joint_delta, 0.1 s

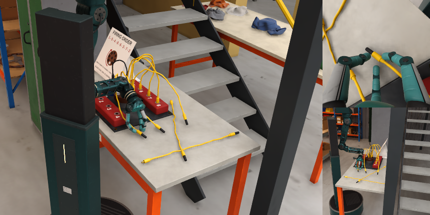R joints 21 -22 105 -67 -89 -91, 156 -207 890, -26 -38 -89, 24 87 -44, 33, tips 0 -24 152, 21 12 152, -21 12 152. Torso joints 826. Base. Camera -1319 -901 1952, 81 32 -50, 40 -91 6

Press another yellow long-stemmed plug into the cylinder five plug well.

R515502495508485552504t500498500i502501500m498501500 B500500500
